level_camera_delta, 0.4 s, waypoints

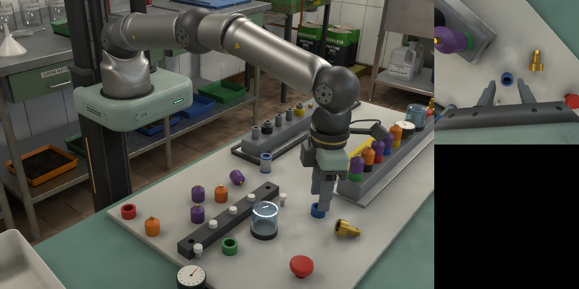R 199 488 680, 0 100 0, 4 0 -100, 45. Camera 542, 0 48 88, 100 0 0

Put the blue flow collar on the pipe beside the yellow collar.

R500525500500500499500
